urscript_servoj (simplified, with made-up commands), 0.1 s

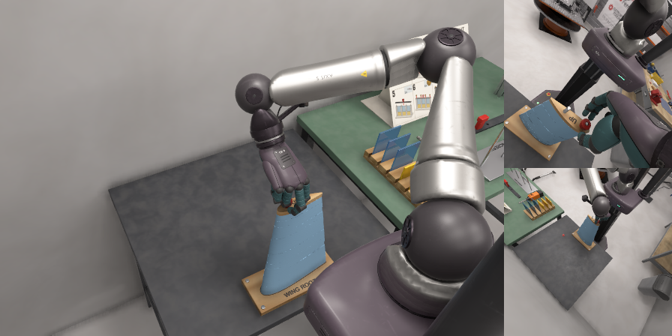R joints 40 73 81 108 134 -97 55, 354 61 371, 1 1 -100, -99 -13 -1, 30, tips 15 24 124, 24 69 126, 6 69 125, -10 40 66, -22 38 59. Torso joints 883. Base. Camera -103 432 1041, 60 -37 -71, -48 -88 4
servoj([0.7054, 1.2660, 1.4080, 1.8847, 2.3457, -1.6936, 0.9546])
rq_move(174)
set_thumb([0.015, 0.024, 0.124])
set_index([0.024, 0.069, 0.126])
set_middle([0.006, 0.069, 0.125])
set_ring([-0.010, 0.040, 0.066])
set_little([-0.022, 0.038, 0.059])
set_torso([0.883])
set_base([0.000, 0.000, 0.0000])

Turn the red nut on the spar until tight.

servoj([0.5510, 1.1783, 1.3534, 1.9419, 2.2112, -1.7935, 0.5498])
set_index([0.024, 0.070, 0.126])
set_middle([0.006, 0.069, 0.126])
set_little([-0.021, 0.039, 0.058])
